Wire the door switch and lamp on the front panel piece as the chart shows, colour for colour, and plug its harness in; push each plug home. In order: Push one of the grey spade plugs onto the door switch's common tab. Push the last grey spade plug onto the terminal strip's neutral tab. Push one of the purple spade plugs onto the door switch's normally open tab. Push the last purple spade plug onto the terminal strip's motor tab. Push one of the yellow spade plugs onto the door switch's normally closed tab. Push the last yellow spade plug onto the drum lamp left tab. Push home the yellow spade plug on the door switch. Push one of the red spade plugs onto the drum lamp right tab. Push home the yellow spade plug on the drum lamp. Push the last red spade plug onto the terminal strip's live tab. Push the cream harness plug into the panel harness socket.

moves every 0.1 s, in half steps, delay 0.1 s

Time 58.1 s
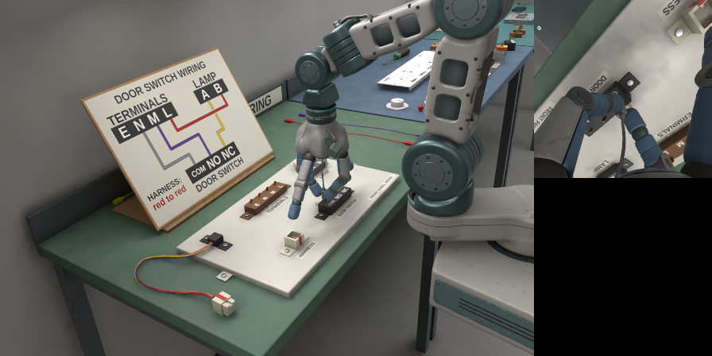C529 R516638483500600500419500559005t500488657i613500647m500512657r387500647e570543447

hold
Rt500506497m500491495
Rt500511494i499500501m500482490r501500501
R500498500t500516490i496500503m500476484r504500502
R501494502i495500503r505500503
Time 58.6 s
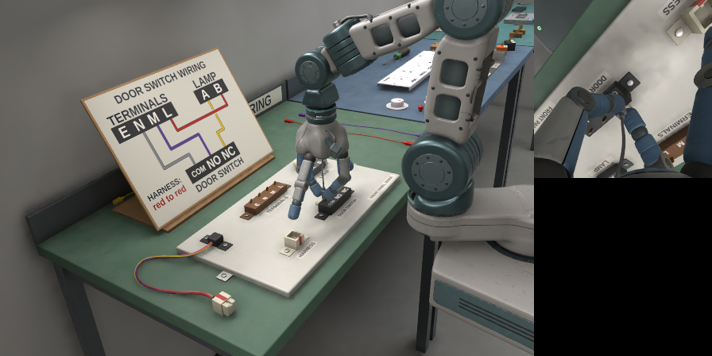C529 R516639483500600500419500559002t500489656i613500648m500511656r387500648e570543447

R502490508i497500502
R505490516i497500502r507500504
R503494512t500514492i495500503r507500504
Ri496500502r508500504
Rr506500503
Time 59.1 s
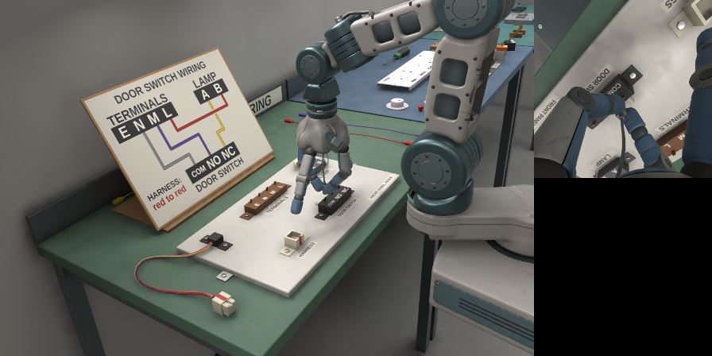C529 R516637486500600499419500559002t500490656i605500652m500511656r397500653e570543447

Ri497500501r505500503
Ri496500502m500477485
R502500499497500502500i495500503
R502502499494500506500i494500503r501500500
R502504499492500510500
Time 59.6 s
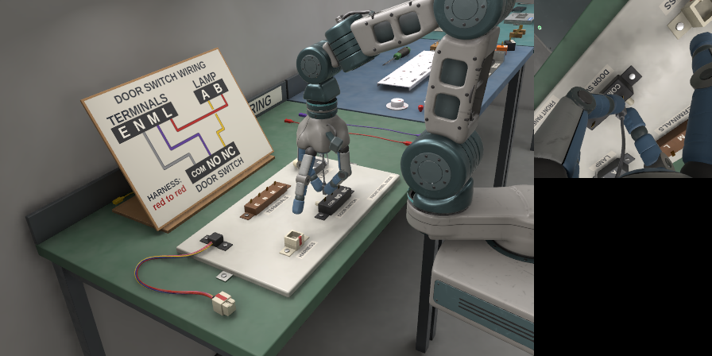C529 R516637485499600498419500558002t500490656i601500654m500511656r402500656e570543447

R501506497490500511500i498500501
R501504497491500508500
R502502499492500507500
R502504499
R500508500
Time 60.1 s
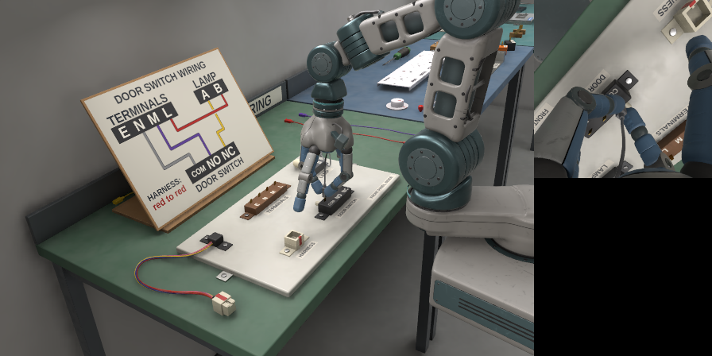C529 R516638485491599491419498559002t500490656i598500656m500511656r402500656e572543448

R501514502
R502518503
hold
hold
R503510501
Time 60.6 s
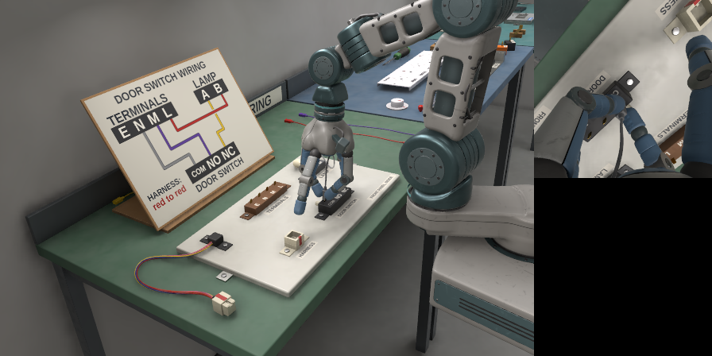C529 R516640485491599491419498558001t500490656i598500656m500510656r402500656e571543449

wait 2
Rt500511494m500482489
Rt500504498m500494497
Rt500499500m500501500
Rt500497500m500503500
Rt500495500m500504500
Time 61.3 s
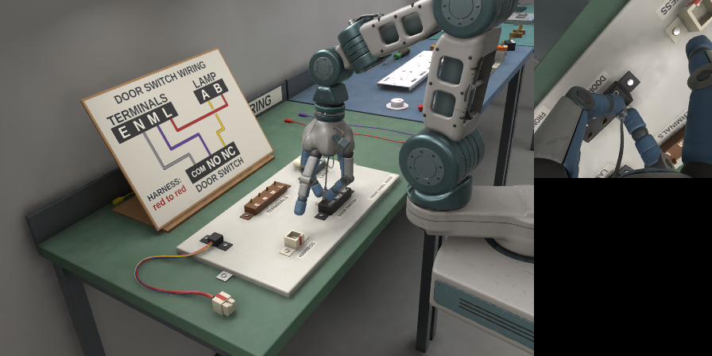C529 R517640485491599491419498558004t500489656i598500656m500512656r402500656e571543449

R500502500
hold
Rt500498500i510500495m500503500r490500495
Rt500497501i515500491m500503501r485500491
Ri518500488m500503501r485500491
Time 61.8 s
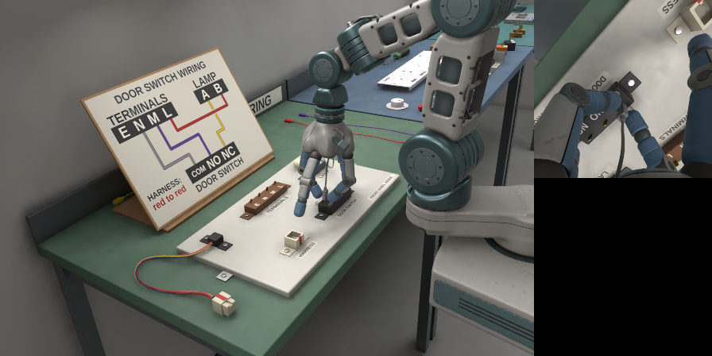C529 R517641485491599491419498559013t500484656i603500654m500516656r398500654e571543450

Rt500498501i515500489r486500490
Ri512500490m500502501r489500492
Rt500499501i508500493r491500493
Rr494500495
Ri503500498r495500496
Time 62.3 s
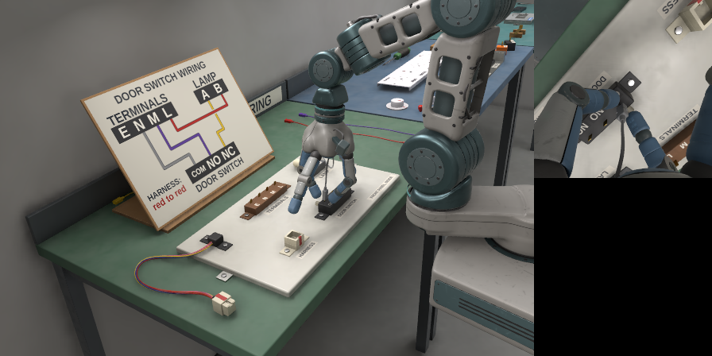C529 R517641485491599491419498559019t500481657i622500640m500519657r380500641e571543450

R500500500502500499500t500505500m500495500
R501492502506500494500
R498482501508500490500t500506500m500495500
R498476501512500488500t500506500m500495500
R499476503512500488500t500505500m500495500
